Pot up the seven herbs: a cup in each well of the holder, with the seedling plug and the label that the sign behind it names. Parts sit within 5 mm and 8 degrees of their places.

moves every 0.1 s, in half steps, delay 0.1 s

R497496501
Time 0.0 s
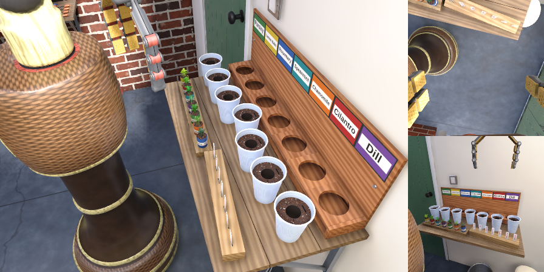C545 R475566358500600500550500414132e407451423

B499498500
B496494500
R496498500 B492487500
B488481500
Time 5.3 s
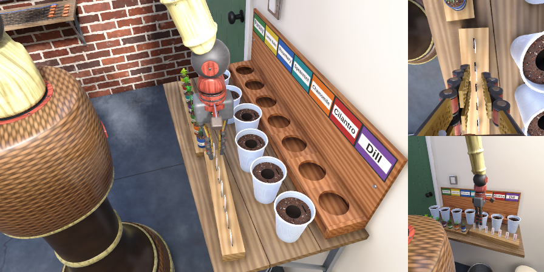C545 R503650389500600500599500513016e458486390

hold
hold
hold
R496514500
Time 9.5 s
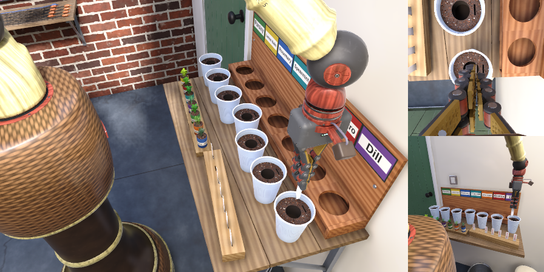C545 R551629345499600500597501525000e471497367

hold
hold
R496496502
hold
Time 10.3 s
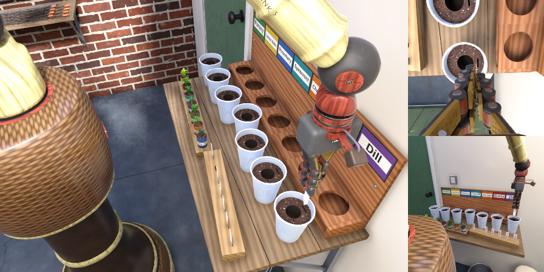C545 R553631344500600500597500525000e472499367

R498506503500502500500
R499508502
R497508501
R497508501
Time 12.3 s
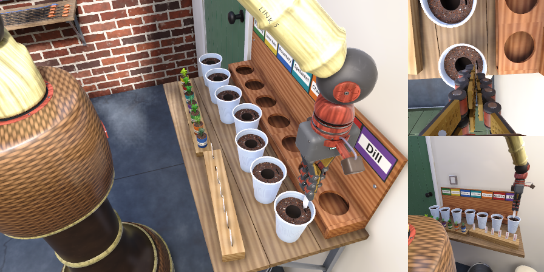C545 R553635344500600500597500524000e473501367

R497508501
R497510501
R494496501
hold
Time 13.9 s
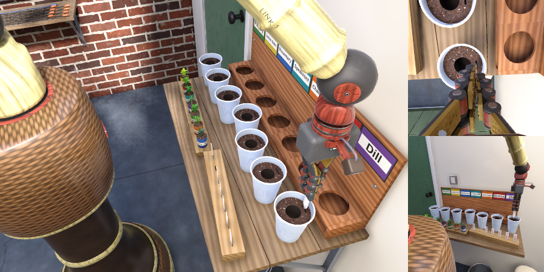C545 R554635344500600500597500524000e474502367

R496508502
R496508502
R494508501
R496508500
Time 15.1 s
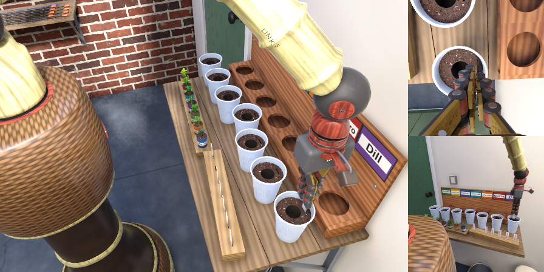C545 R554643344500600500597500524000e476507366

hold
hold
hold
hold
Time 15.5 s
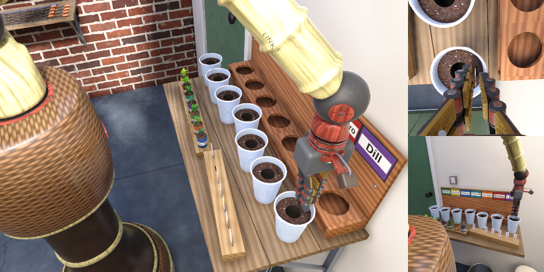C545 R554644344499600500597500524016e476507366

hold
hold
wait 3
R496496502
hold
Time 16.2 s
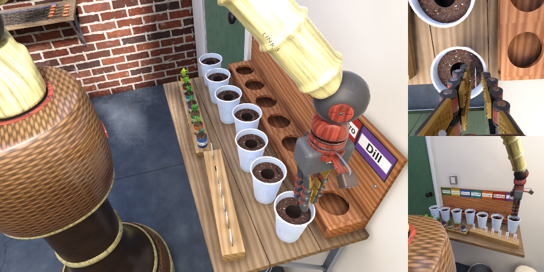C545 R554644344500600500597500524016e476507366

hold
hold
R497472501
R496448502
R492432502
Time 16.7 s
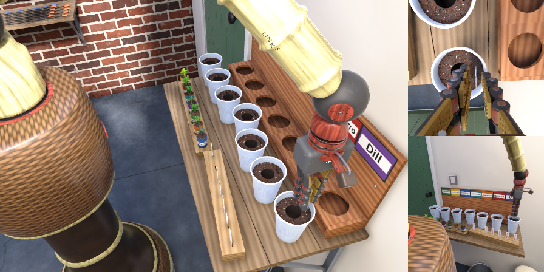C545 R554641344500600500597500524016e474504367

R475442506
R451470509500502500500
R427504515500504500500
R408530517500506500500
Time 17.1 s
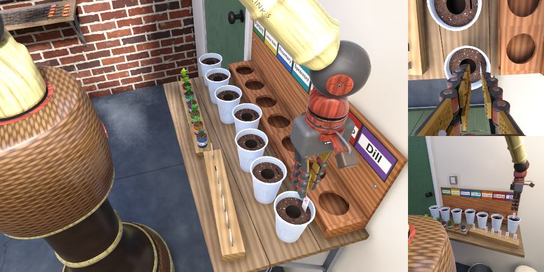C545 R547633346500600500597500523016e468495368

R400536519500508500500
R394540521499508502500
R394540521499508502500
R398540523500508500500
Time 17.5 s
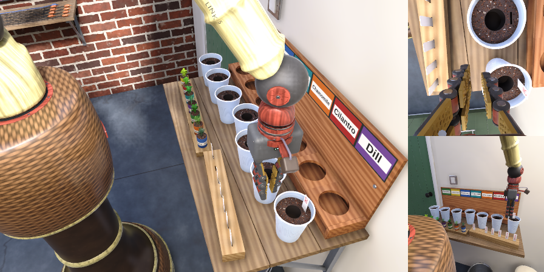C545 R526641350500600500598500518016e462490369

R404536520502508501500
R424526515
R449518510500504500500
R473506504
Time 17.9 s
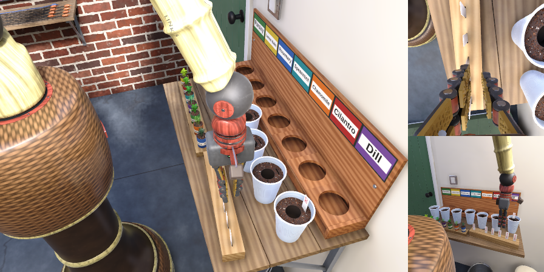C545 R509648354500600500599500513016e458489369

hold
R497496501
hold
R499500502
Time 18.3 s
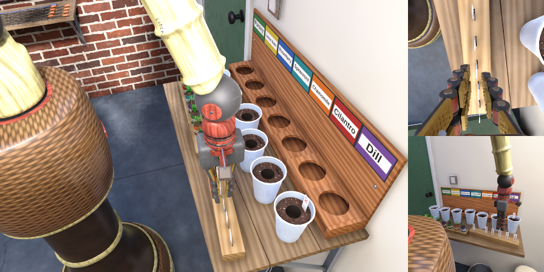C545 R507649354500600500599500512016e458489369

R501514503500498500500
R502532504500496500500
R501538503
R500530500
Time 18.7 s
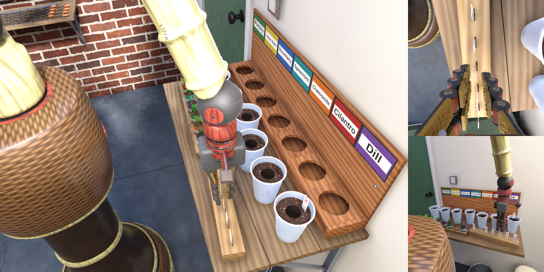C545 R507654354500600500599500514016e461493368

R497516501500500500500
hold
hold
R497496501500500500484
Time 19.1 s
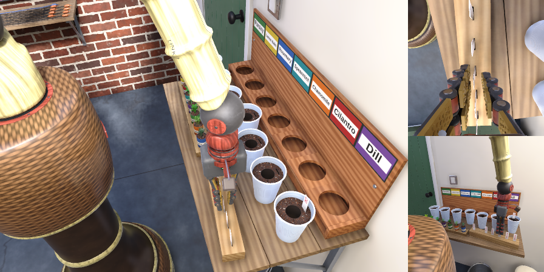C545 R508658354500600500599500514016e462495368

R497496501
hold
hold
hold
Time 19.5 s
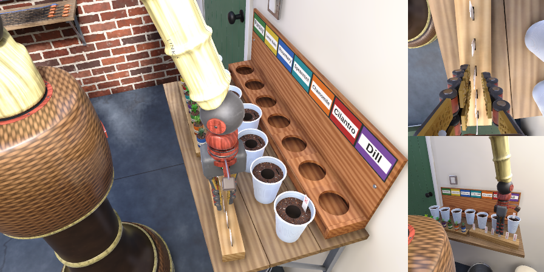C545 R508658354500600500599500514014e463495368

hold
hold
hold
hold
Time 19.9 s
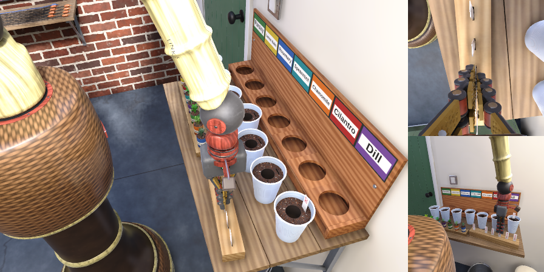C545 R507658354500600500599500514000e463495368

hold
hold
hold
R497478501
R497456501
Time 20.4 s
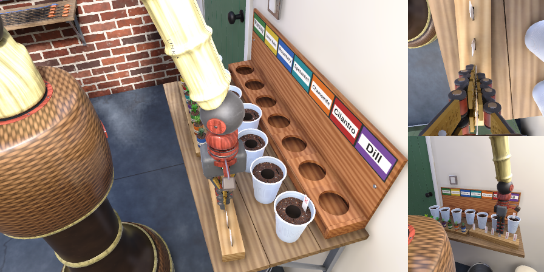C545 R507657354500600500599500514000e462494368

R499426502
R502410504
R520408513500498500500
R538422522500496500500
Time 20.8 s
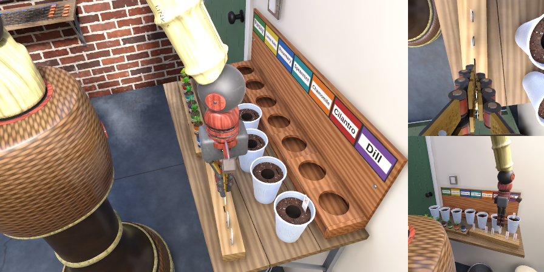C545 R509640355500600500599500514000e454483371

R561434531500494500500
R572446539502492501500
R579458543502492501500
R581470544500492500500
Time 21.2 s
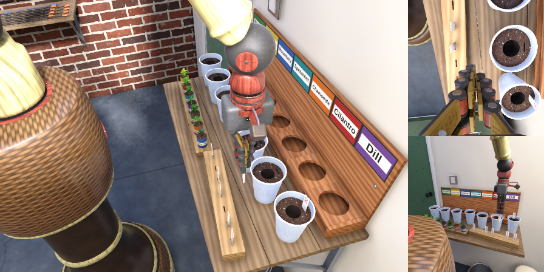C545 R524629363499600500598501520000e456481377

R578486545501492498500
R571500541501492498500
R553508532501494498500
R537506521499496497500
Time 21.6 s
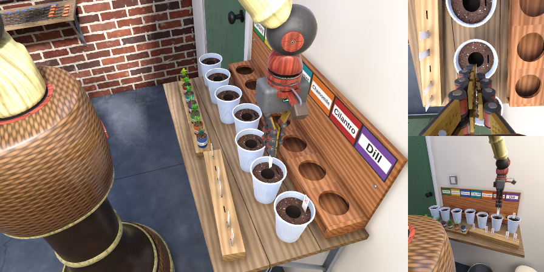C545 R540629371499600500597501525000e464488381

R515502510
hold
hold
hold
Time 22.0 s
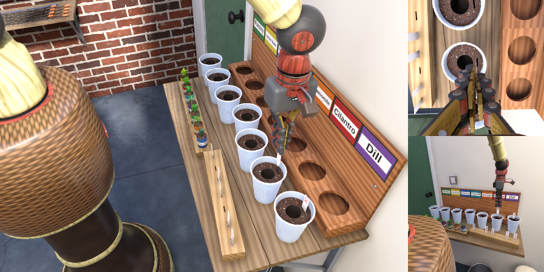C545 R542629372500600500597500526000e465489382

hold
R499498502
R499498502
hold
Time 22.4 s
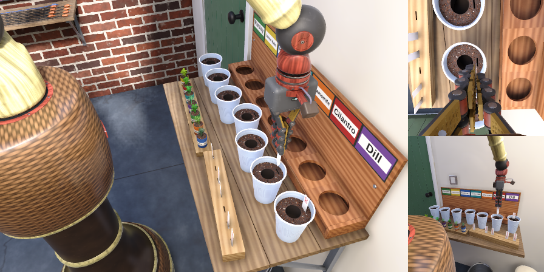C545 R542630372500600500597500526000e466489382

hold
hold
R497500501
R500506500
R500510500500502500500
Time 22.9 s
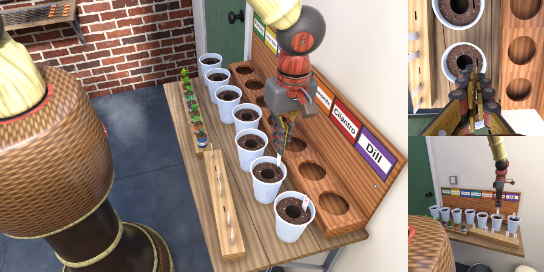C545 R543630372500600500597500526000e466490382

R500508500
R497508501
R496508502
R496508502
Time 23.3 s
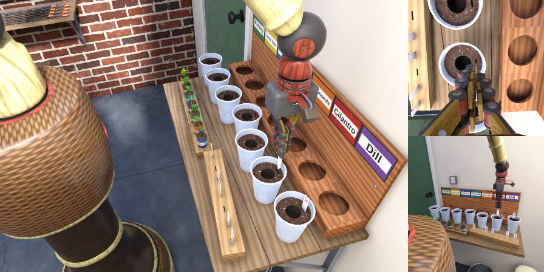C545 R543633372500600500597500525000e467491382

R497506501
R497508501
R497508501
R497508501
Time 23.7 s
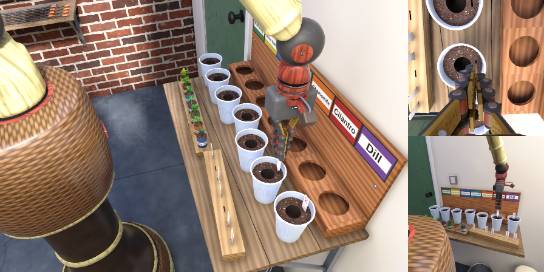C545 R543635372500600500597500525000e468493382

R496508500
R494508501
R494508501
R497508501
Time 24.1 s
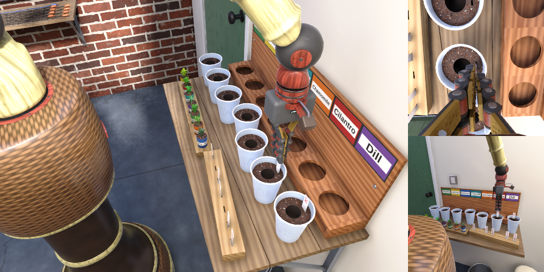C545 R543638372500600500597500525000e469494382

R497508501
R497508501
R497508501
R497506501
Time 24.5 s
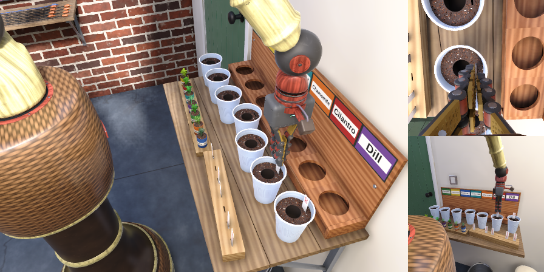C545 R543641372500600500597500525000e470496381

R497506501
R497508501
R497508501
R497508501
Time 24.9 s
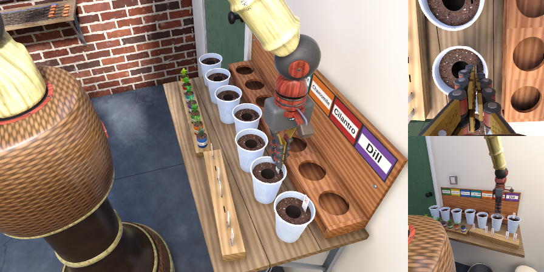C545 R543643372500600500597500525000e471498381

R497508501500500500510
hold
hold
hold
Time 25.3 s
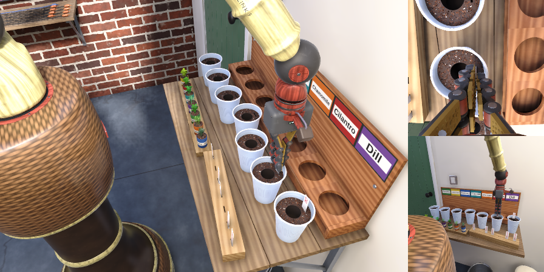C545 R543645372500600500597501525004e472499381

hold
hold
hold
hold
R497478501
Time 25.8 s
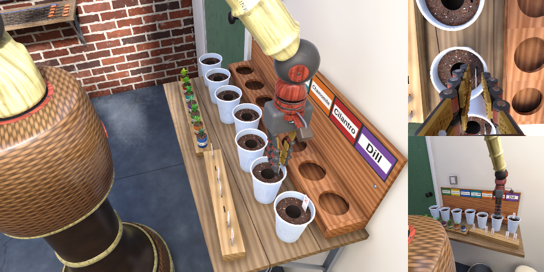C545 R543644372500600500597500525016e472499381

R497458501
R494438498
R484440499
R470460495
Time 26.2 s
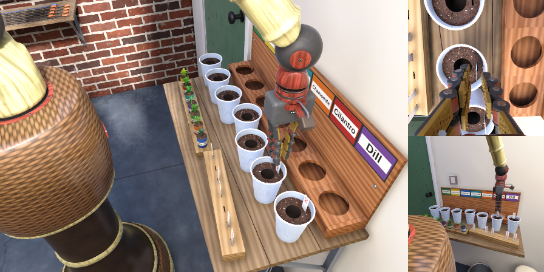C545 R542634372500600500597500525016e467491382

R452492493500502500500
R431522489500506500500
R419536486500508500500
R408544484500508500500
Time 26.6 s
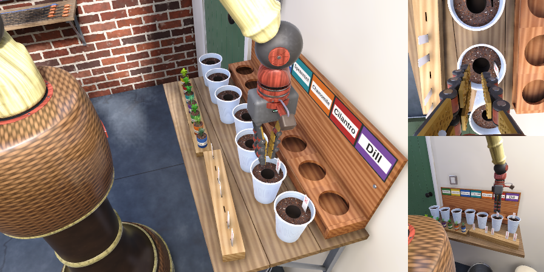C545 R529637370500600500598500521016e462488380

R408542484500508500500
R413540485500508500500
R423536487500508500500
R440530490
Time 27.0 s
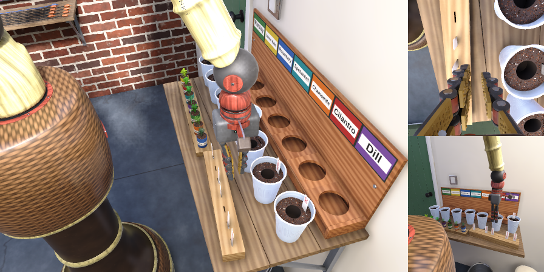C545 R511647366501600500599499516016e459487377

R458518495499504502500
R478508498
hold
hold
